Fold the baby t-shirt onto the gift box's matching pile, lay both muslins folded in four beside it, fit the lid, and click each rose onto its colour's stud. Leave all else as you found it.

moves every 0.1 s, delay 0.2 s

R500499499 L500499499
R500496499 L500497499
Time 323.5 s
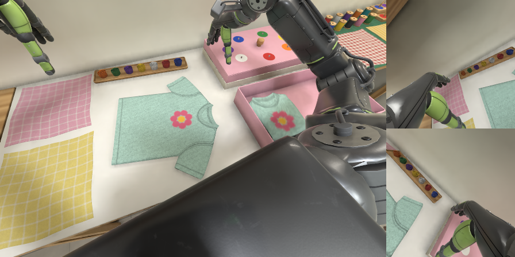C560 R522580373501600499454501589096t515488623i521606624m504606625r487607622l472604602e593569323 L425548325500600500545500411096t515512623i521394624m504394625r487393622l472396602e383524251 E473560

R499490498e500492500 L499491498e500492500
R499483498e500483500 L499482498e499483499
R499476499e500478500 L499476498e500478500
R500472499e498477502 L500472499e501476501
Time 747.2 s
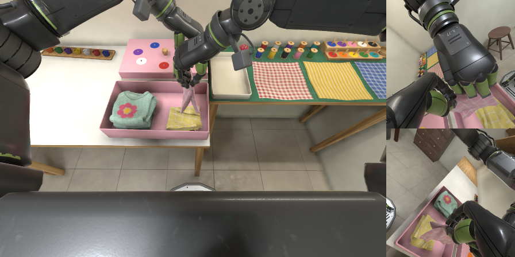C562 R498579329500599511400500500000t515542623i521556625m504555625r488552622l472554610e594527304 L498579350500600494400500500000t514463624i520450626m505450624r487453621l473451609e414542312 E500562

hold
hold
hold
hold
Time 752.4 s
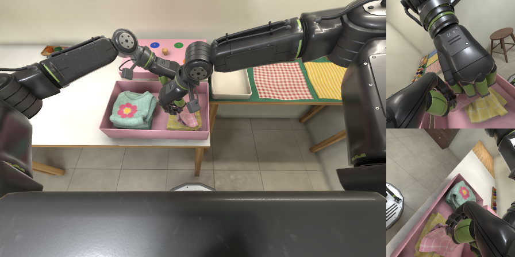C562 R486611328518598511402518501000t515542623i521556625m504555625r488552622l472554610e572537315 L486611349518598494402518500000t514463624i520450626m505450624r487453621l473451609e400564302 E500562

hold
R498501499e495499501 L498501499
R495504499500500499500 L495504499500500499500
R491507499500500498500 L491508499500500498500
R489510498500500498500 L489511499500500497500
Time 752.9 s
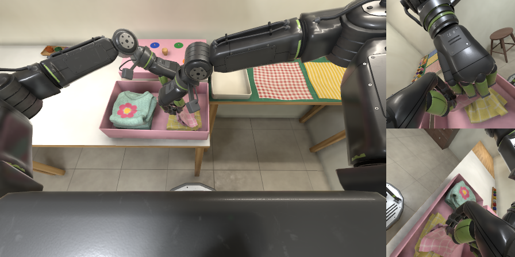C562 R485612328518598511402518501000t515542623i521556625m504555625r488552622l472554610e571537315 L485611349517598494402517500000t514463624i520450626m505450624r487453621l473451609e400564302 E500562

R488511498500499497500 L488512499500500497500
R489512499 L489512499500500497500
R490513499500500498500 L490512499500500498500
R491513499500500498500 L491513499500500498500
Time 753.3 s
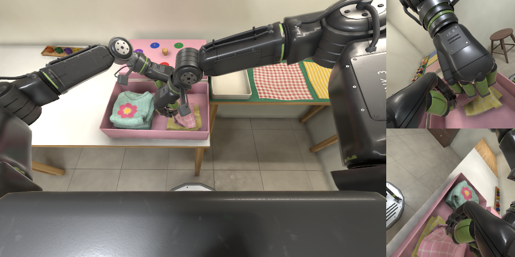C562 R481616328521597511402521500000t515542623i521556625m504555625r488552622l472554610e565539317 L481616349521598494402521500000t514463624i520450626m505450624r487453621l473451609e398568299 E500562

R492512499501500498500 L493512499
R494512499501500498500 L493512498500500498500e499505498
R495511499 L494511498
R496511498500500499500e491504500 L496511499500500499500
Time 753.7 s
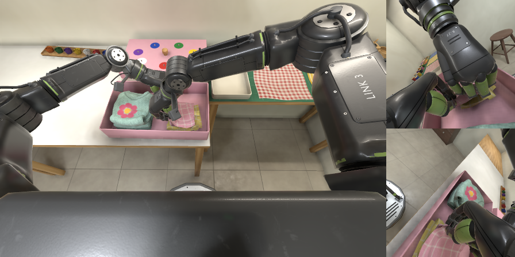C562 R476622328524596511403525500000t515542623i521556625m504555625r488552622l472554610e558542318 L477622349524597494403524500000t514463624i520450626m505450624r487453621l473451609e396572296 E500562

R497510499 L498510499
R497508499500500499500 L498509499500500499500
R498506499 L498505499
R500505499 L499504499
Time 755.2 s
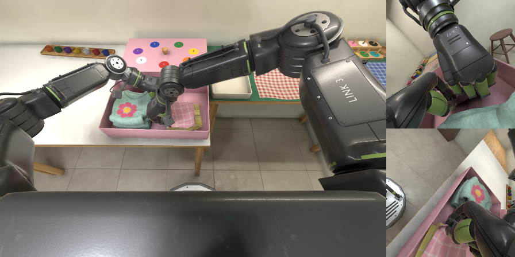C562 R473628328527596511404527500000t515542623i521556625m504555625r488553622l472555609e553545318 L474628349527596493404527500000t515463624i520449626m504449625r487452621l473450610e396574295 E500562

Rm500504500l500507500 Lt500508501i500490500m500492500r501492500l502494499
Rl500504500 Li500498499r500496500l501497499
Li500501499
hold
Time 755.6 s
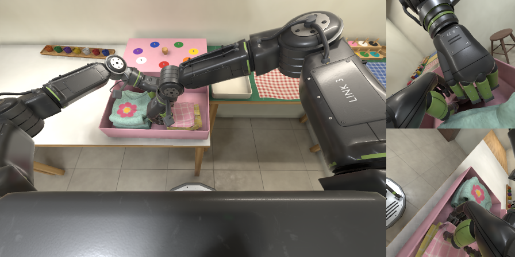C562 R473628328527596511404527500022t515528624i521566626m504566626r488566622l473566610e553545318 L474628349527596493404527500024t515472624i521432626m504434625r488436622l472433610e396574295 E500562

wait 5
R502499499
hold
hold
hold
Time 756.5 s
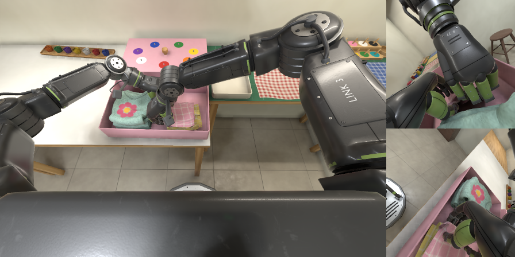C562 R474628328527596511404527500023t515528625i521566626m504566625r488567622l473569610e553545318 L474628349527596493404527500024t515473625i521434625m504433625r487433622l473431609e396574295 E500562

hold
R501498500 L501498499
R501497500
R501496499 L500497499
R501496499 L500496499
R500496499 L500494499
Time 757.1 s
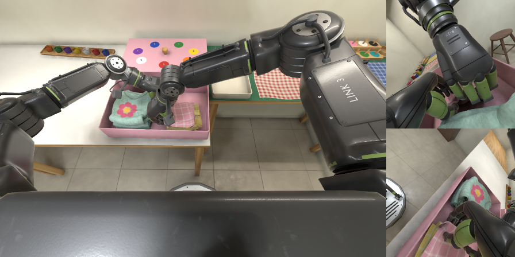C562 R474628328527596511404527500023t515528625i521566626m504566625r488567622l473569610e553545318 L474628349527596493404527500024t515473625i521434625m504433625r487433622l473431609e396574295 E500562

R500495500 L499494499
R500494500 L499493499
R500493500501500501500 L500493500
R500492499 L500492500501501501500
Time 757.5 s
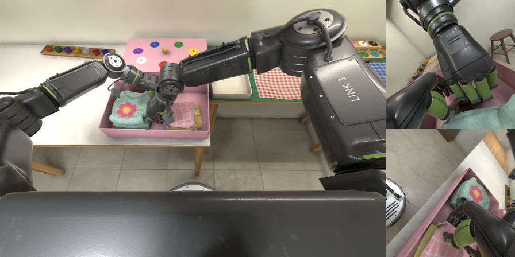C562 R473626329527596511404527500023t515528625i521566626m504566625r488567622l473569610e553544318 L473626349527596493404527500024t515473625i521434625m504433625r487433622l473431609e395574295 E500562

R500491498 L500491500e500493501
R499491498 L500490501e500492502
R498490499500501501500 L500489502500499501500
R498489498500501502500 L501490501500500502500
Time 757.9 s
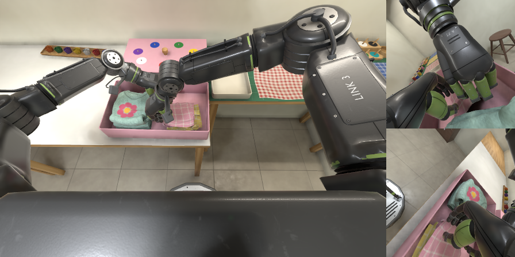C562 R473624328526596512403526500023t515528625i521566626m504566625r488567622l473569610e553543318 L473624350526596494404526501024t515473625i521434625m504433625r487433622l473431609e395573295 E500562

R499487498500500503500t500499500m500501500 L501487502500500503500
R499487498500500504500 L501486502500500504500
R499486498500500504500 L500486502500500504500
R500486498500500504500 L499486502500500503500
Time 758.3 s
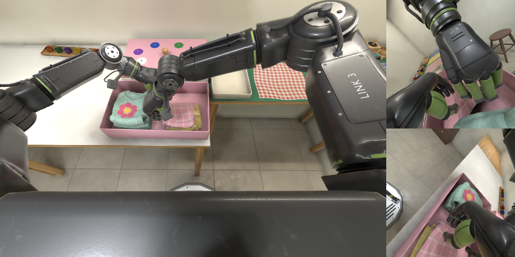C562 R472619328523597512403523501024t515527625i521566626m504566625r488567622l473569610e555541318 L473619351523597494403523501024t515473625i521434625m504433625r487433622l473431609e395569296 E500562

R502486499500500503500i500501500r500501500l500501500 L498486502500500503500
R504486500500500503500 L496486501500500504500
R505486501500500504500t500499500i500501500m500501500r500501500l500501500 L494486499500500504500
R508487503500504504500i500501500l500501500 L491486498501499503500
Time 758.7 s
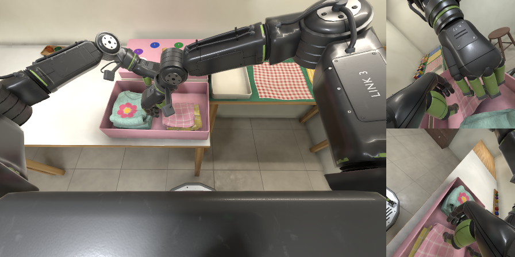C562 R472614328518598512402518501025t515527625i521567626m504567625r488567622l473569610e558539318 L471614352518598494402518501024t515473625i521434625m504433625r487433622l473431609e395566298 E500562

R511488503499508504500t500498500i500502500m500502500r500502500l500502500e514493498 L489487497501498502500
R514489504499512505500e517492497 L486488495501496502500
R516489507499515505500t500498500i500502500m500502500r500502500l500502500e520492496 L483489494501495502500
R519490508499517505500e521493495 L481491492501495501500
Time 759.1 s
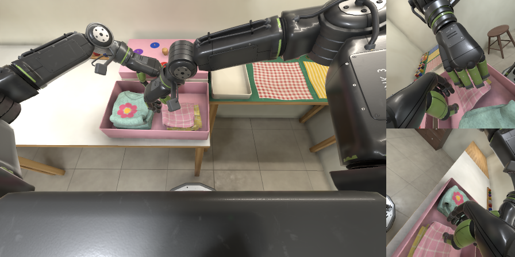C562 R475609329513599510401512509028t515525625i521568626m504568625r488569622l473571610e564537317 L466609351514599495401514499024t515473625i521434625m504433625r487433622l473431609e392562296 E500562

R520491509499517505500t500498500i500502500m500502500r500502500l500502500e524494494 L480491491501495501500
R521492510499517505500 L479492491501495501500
R522493510499517505500t500498500i500502500m500502500r500502500l500502500 L478492491501495501500
R523493511499517505500 L478493490501495501500
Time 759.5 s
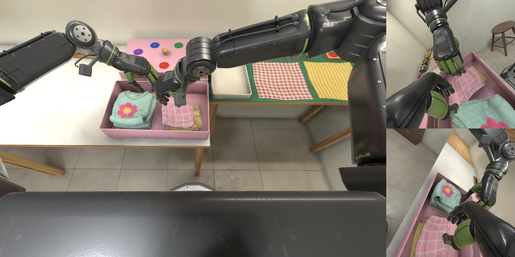C562 R481605333508599507405505530031t515524625i521570626m504570625r487571622l473572610e573534315 L459606349513599498401512492024t515473625i521434625m504433625r487433622l473431609e385559290 E500562

R523494512499517505500t500498500i500502500m500502500r500502500l500502500 L478494489501495501500
R521495513499517504500 L479495488500495501500e487493481
R520495513499517502500t501497500i500502500m500502500r500502500l500502500 L480496489499495500500e488494481
R519495514499518501500 L481496489499495499500e490495483
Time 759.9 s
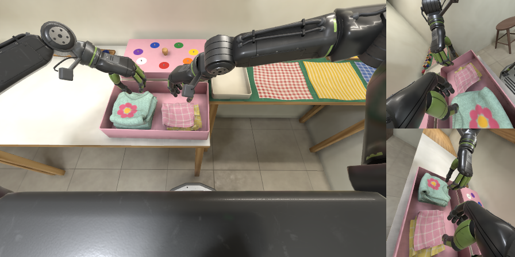C562 R492603339501600504417498556036t514522624i521573626m504573625r487573622l473575610e583534312 L448603345511599501402511484024t515473625i521434625m504433625r487433622l473431609e379557281 E500562

R518496514499517500500t500497500i500502500m500502500r500502500l500502500 L482497489499495499500
R517496514499517500500e503497498 L483497490500495499500
R516497514500517500500t500498500i500502500m500502500r500502500l500502500e503495498 L484498489500496499500
R516497514500517500500 L485498489499496499500
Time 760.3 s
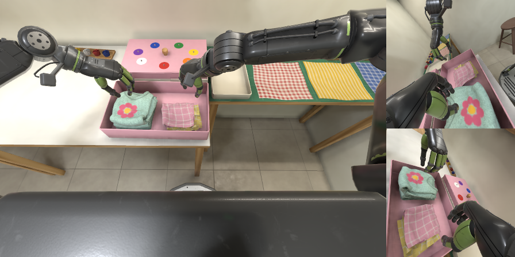C562 R499601345500600502434499576041t515519625i521575626m504575625r487575622l473577610e588535310 L439602341512599500404512476024t515473625i521434625m504433625r487433622l473431609e374555273 E500562

R515497513499516500500l500502500 L486499490499495499500
R513497512499514500500t500499500i500501500m500501500r500501500 L489499491499496500500
R511498510500512500500 L491499493499497500500
R508499507500509500500t500499500 L494498494500498500500
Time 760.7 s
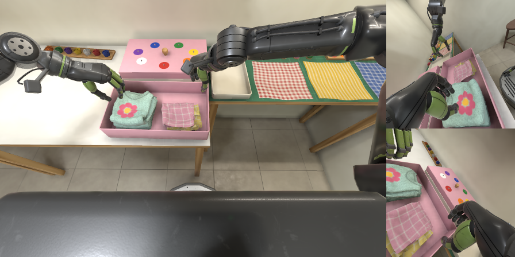C562 R506600351500600501455499589044t515517624i521576626m504576625r487577622l473579610e589534309 L432602337514599501406513469024t515473625i521434625m504433625r487433622l473431609e370554265 E500562

R505499504500506500500 L495498496500498500500
R503499501 L498499497
hold
R501499499500500500500
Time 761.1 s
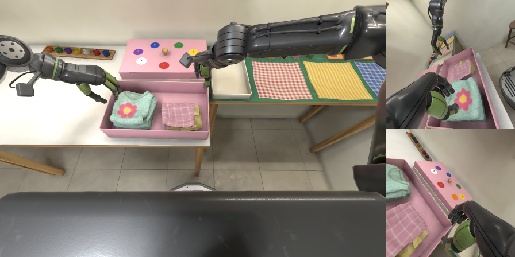C562 R508600354500600500466500594045t515517624i521577626m504577625r487577622l473580610e589534309 L429602335514599500407513466024t515473625i521434625m504433625r487433622l473431609e369553261 E500562

hold
B500501500
B502507500
B507518500
B511531500
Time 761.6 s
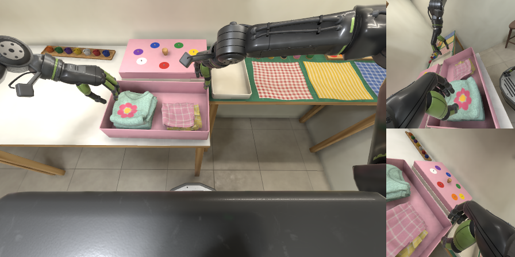C562 R508600355500600500466500594045t515517624i521577626m504577625r487577622l473580610e589534309 L429602335514599500407513466024t515473625i521434625m504433625r487433622l473431609e369553261 E500562

L495501501500500499500 B515542500
B517549500
L497500500 B519552500
B518552500
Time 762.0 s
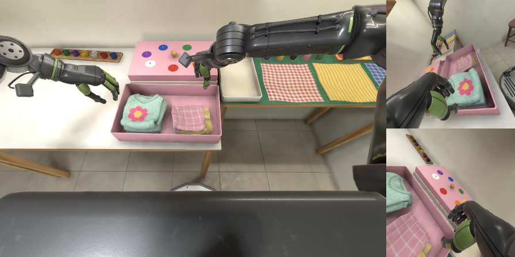C562 R508600355500600500466500594046t515517624i521577626m504577625r487577622l473580610e590534309 L429602335514599500407513466024t515473625i521434625m504433625r487433622l473431609e370553260 E500562

B517547500
B514538500
B510528500
B505516500
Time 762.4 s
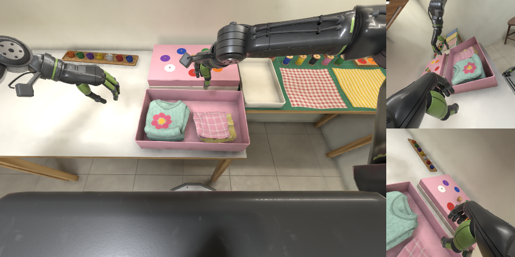C562 R509600354500600500466500594046t515517624i521577626m504577625r487577622l473580610e592534308 L430602335515599500407514467024t515473625i521434625m504433625r487433622l473431609e372553260 E500562

hold
hold
hold
hold
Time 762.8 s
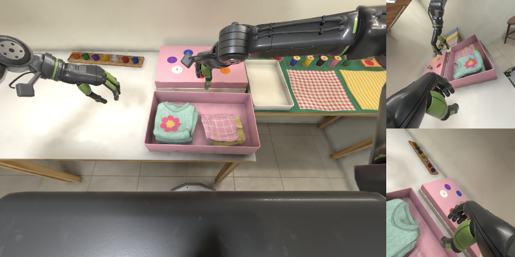C562 R510600354500600500466500594046t515517624i521577626m504577625r487578622l473580610e591534308 L431602334514599500407514467024t515473625i521434625m504433625r487433622l473431609e370552261 E500562

hold
hold
hold
hold
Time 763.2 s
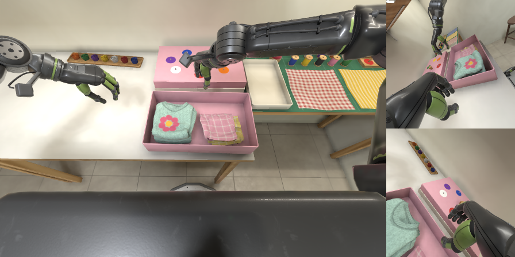C562 R508600355500600500466500594046t515517624i521577626m504577625r487578622l473580610e589534309 L429602335514599500407514466024t515473625i521434625m504433625r487433622l473431609e369553261 E500562

hold
hold
Rt500499500i500502500
Rt500493501i501509501m500505501r500494498l500499500
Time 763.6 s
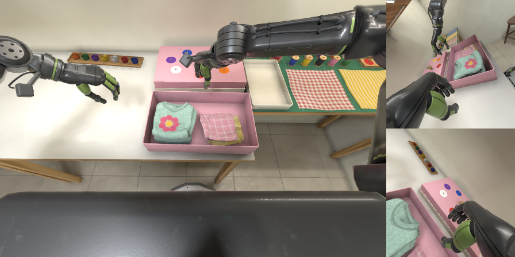C562 R508600354500600500466500594046t515517624i521577626m504577625r487578622l473580610e589534309 L429602335514599500407514467024t515473625i521434625m504433625r487433622l473431609e369553261 E500562

Rt500483501i502519501m501514501r501477487l502484497
Rt500476499i502520499m501523500r502466468l506465482
Rt500479497i502518497m502523499r502472453l506463460
Rr501487464l501480459
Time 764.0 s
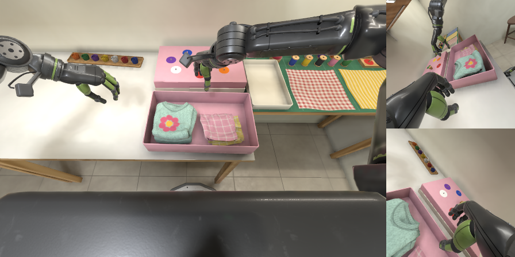C562 R508600354500600500466500594070t515504626i522592627m505587627r488560613l475568608e589534309 L429602335514599500407514466024t515473625i521434625m504433625r487433622l473431609e369553261 E500562

Rr501498483l501495474
Rl501501489
Rr500501495l501500495
hold
